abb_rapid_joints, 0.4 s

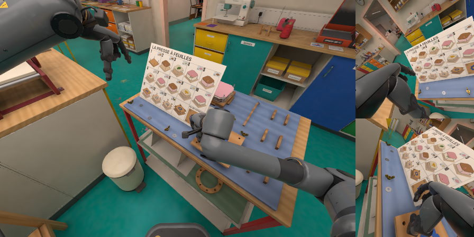R joints 30 49 -50 137 19 -90 65, 475 -84 60, 5 -2 -100, 99 13 4, 17, tips 17 23 107, 26 70 109, 6 44 75, -13 40 67. L joints 69 79 -38 122 81 -84 48, 557 192 312, 0 1 -100, -98 19 0, 71, tips 17 13 122, 29 -106 123, 6 -44 75, -13 -40 67. Torso joints 565. Base. Head 0 47. Camera 130 -1 520, 68 -1 -73, -1 -100 0
T_ROB_R: MoveAbsJ [29.9,49.2,-50.4,137.3,19.1,-90.0,65.1], vmax, fine, tool0;
T_ROB_R: g_MoveTo 17.4;
T_ROB_R: Set_thumb [17.1,22.8,107.4];
T_ROB_R: Set_index [26.0,69.8,109.2];
T_ROB_R: Set_middle [5.6,43.6,74.7];
T_ROB_R: Set_ring [-13.1,40.1,66.8];
T_ROB_L: MoveAbsJ [69.0,79.3,-38.1,121.7,80.8,-83.9,48.0], vmax, fine, tool0;
T_ROB_L: g_MoveTo 71.3;
T_ROB_L: Set_thumb [16.9,13.1,121.8];
T_ROB_L: Set_index [29.0,-105.6,123.5];
T_ROB_L: Set_middle [5.6,-43.7,75.3];
T_ROB_L: Set_ring [-13.1,-39.9,67.2];
Set_torso [564.9];
Set_base [0.0,0.0,0.0];
Set_head [-0.5,46.9];

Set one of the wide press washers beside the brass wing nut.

T_ROB_R: MoveAbsJ [37.6,31.6,-57.8,125.7,11.9,-106.7,81.2], vmax, fine, tool0;
T_ROB_R: Set_thumb [16.8,22.6,107.9];
T_ROB_R: Set_index [25.6,70.0,109.3];
T_ROB_R: Set_middle [5.6,43.7,74.8];
T_ROB_R: Set_ring [-13.2,40.1,66.9];
T_ROB_L: g_MoveTo 71.1;
T_ROB_L: Set_thumb [17.3,12.8,121.5];
T_ROB_L: Set_index [29.3,-105.0,123.3];
T_ROB_L: Set_middle [5.6,-44.0,75.8];
T_ROB_L: Set_ring [-13.6,-39.9,67.1];
Set_head [-0.3,46.9];
